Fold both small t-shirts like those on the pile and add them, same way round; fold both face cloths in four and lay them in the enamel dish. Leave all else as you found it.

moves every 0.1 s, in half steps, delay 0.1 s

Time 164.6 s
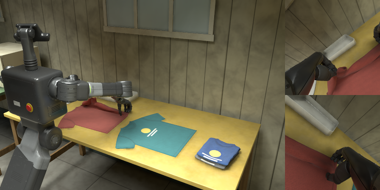C523 R459723689500600500550500587045t515517624i521577626m504577625r488577622l473579610e471642599 L400699710513597521452525416000t514460625i522451625m505450626r487453622l472451610e304674669

hold
hold
Rt500506500i500494500m500496500r500495500l500497500
Rm500495500
R500498498t500506500i500494500m500495500r500495500l500497500
Rt500505500i500493500m500495500r500494500l500497500
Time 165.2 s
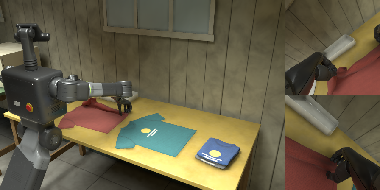C523 R460724689500600500550500587035t515523624i521571626m504572625r488572622l473576610e471642599 L400699710513597521452525416000t514460625i522451625m505450626r487453622l472451610e304674669

Rt500504500i500493500m500495500l500497500
Rt500504500i500493499m500495500r500494500l500496500
Rt500504500i500493499m500495500r500494500l500496500
Rt500505500i500494500m500495500r500494500l500496500
Rt500505500m500495500r500494500l500495500
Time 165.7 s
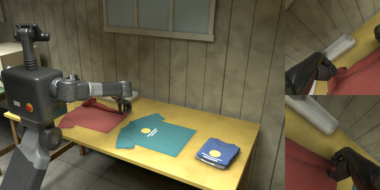C523 R460724689500600500550500587020t515528625i521561625m504565625r488563622l473570610e471642599 L400699710513597521452525416000t514460625i522451625m505450626r487453622l472451610e304674669

Rt500505500i500495500m500495500r500494500l500495500
Rt500505500i500494500m500495500r500494500l500494500
Rt500505500i500494500m500495500r500494500l500494500
Rt500506500i500494500m500495500r500494500l500494500
Rt500506500i500493499m500495500r500494499l500494500
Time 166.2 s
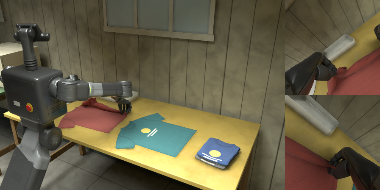C523 R460724689500600500550500587006t515535625i521554626m504557625r488554622l472561610e471642599 L400699710513597521452525416000t514460625i522451625m505450626r487453622l472451610e304674669

Rt500507499i500493498m500495500r500494499l500494500
Rt500508499m500495500r500495500l500494500
R500500498t500505499i500497499m500494500l500494500
Rm500494499l500494499
Rt501511497i500495498m500497498l501495499
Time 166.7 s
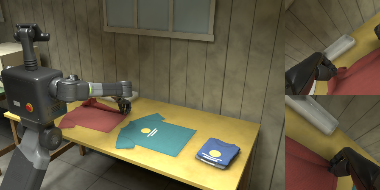C523 R460724689500600500550500587001t515535626i521552626m504551627r487547622l472552610e471642599 L400699710513597521452525416000t514460625i522451625m505450626r487453622l472451610e304674669

Rt502528489i498485494m501494496
Rt505542479i497478490m501490494
Rt506546473i498474487m501487493
hold
Rt506546473i497474487
hold
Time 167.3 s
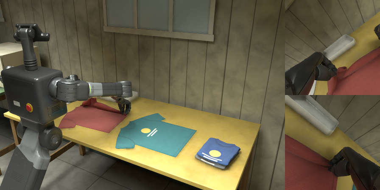C523 R460724689500600500550500587000t515539625i522552626m504551626r488547622l473549609e471642599 L400699710513597521452525416000t514460625i522451625m505450626r487453622l472451610e305674669

hold
Rm501487493
Ri496473486
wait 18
R498494498502500498500
R498488496 L498498496
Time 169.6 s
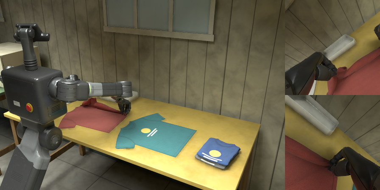C523 R460724689500600500550500587000t516539625i522552626m508551626r487547622l473549609e471642599 L400699710513597521452525416000t514460625i522451625m505450626r487453622l472451610e305674669

R499484494502500498500 L497498494
R499482494504500498500 L497498490502500500500
R497482494 L495498489
R495482493504500499500 L494498487502500500500
R495484491504500499500 L492498487504500498500
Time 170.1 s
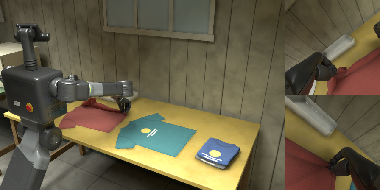C523 R459721688502600502550497587000t516539625i522552626m508551626r487547622l473549609e473641598 L399699709513597522452525416000t514460625i522451625m505450626r487453622l472451610e304674669

R495486489504500498500 L492500485
R495486489 L490500483504500498500
R494486487502500498500 L490500481
R494488487504500498500 L487502477504500498500
R494490485 L487504475506500497500e481504492
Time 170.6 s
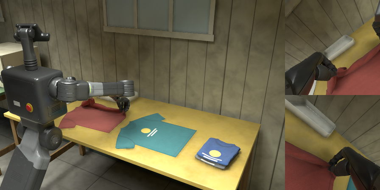C523 R458717686504600505550494586000t516539625i522552626m508551626r488547622l473549609e475639595 L397699705515596524452528417000t514460625i522451625m505450626r487453622l472451610e300676666

R494492485504500499500 L484508470506500497500
R492492485 L482512466506500497500
R494494485502500498500 L479520460508500497500
R494494485502500498500 L477524461507500495500
R494496485504500498500 L477526463507500495500
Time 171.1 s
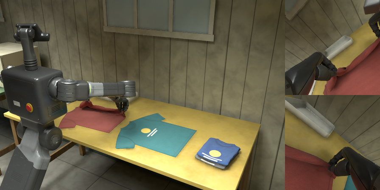C523 R457715683505600508550491586000t516539625i522552626m508552626r488547622l473549609e477639592 L393703697517594530453535419000t514460625i522451625m505450626r487453622l472451610e293680661

R492498485 L480526466508500497500
R492500487504500498500 L484526470508500497500
R495500489 L487526474506502497500
R496502488504500499500 L489526479506500497500
R496502488504500499500 L490526481506500497500e484506486
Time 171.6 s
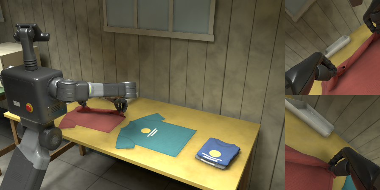C523 R455716680506599511550488586000t516539625i522552626m508552626r488547622l473549609e478640590 L388710690520591535454541421000t514460625i522451625m505450626r487453622l472451610e287683655

R496506488504500498500 L492526483505500495500
R495506491 L490524485
R495508493502500498500 L492522487504500498500
R497508492504500498500 L493522489504500498500
R497510494 L495520491504500498500
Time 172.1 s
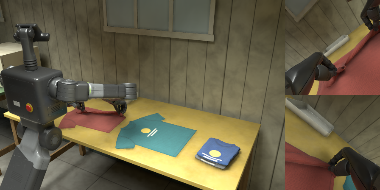C523 R454718678508599513549485586000t516539625i522552626m508552626r487547622l473549609e478642589 L386716686523589539455545423000t514460625i522451625m505450626r487453622l472451610e284685651

R499510496504500499500 L497518492504500499500
hold
R500502498 L499502496
hold
hold
hold
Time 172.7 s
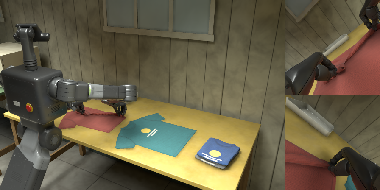C523 R454720677508599515549483585000t516539625i522552626m508552626r487547622l473549609e478644589 L386720685523588541456547423000t514460625i522451625m505450626r487453622l472451610e284686650

L500494502
L503488506
R500496500 L503484510
L503484510
R500496500 L505486509
R500496500 L505488509
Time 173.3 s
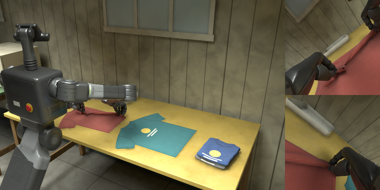C523 R454719677508599515549483585000t516539625i522552626m508552626r488547622l473549609e478644589 L387717687523588541456547423000t514460625i522451625m505450626r487453622l472451610e285685651

L505494509
R500496500 L505500509
L505504509498500500500
R500496500 L503504510496500501500
L503506508496500501500
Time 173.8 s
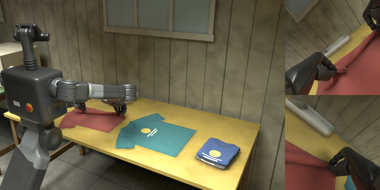C523 R454719678508599515549483585000t516539625i522552626m508552626r488547622l473549609e478643589 L388717690523589540456546423000t514460625i522451625m505450626r487453622l472451610e286685652

L503506506498500502500
L500504502498500502500
hold
R500498498
hold
